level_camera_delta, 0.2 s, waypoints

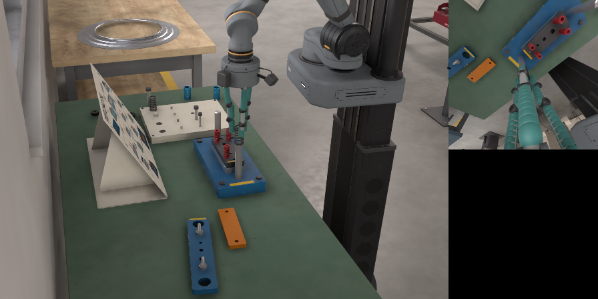R 45 689 1362, 0 100 0, -28 0 96, 25. Base. Camera 879, 0 48 88, 100 -1 0

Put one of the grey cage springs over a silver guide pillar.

R500509500500500500495 B500500500
